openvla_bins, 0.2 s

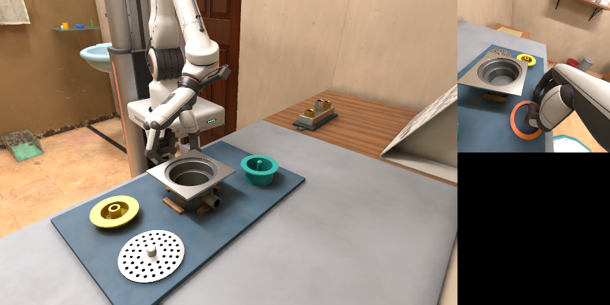R -125 33 694, 15 97 21, -81 25 -53, 10, tips 25 44 155, 25 89 156, 9 61 105, -14 57 94, -30 55 85. Camera 396, 2 -87 -49

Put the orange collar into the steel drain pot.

128 134 132 128 128 128 6 127 130 128 128 125 128 128 128 128 128 128 128 128 128 128
